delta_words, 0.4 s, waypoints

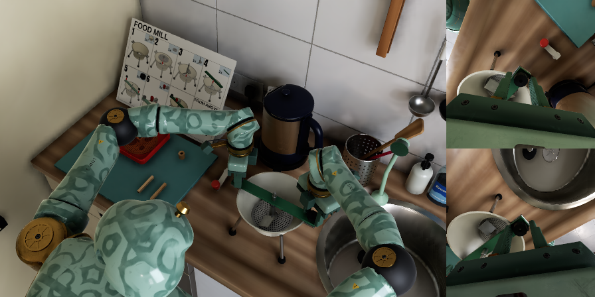R 218 1034 660, -1 100 0, 52 1 -86, 37. L 31 1033 783, -1 100 0, 15 0 99, 37. Base. Camera 1186, -1 76 65, 100 1 0

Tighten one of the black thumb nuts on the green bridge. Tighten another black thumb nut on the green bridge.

R away 1 ccw 18 close 37 L down 1 away 1 ccw 18 close 37 B500500500
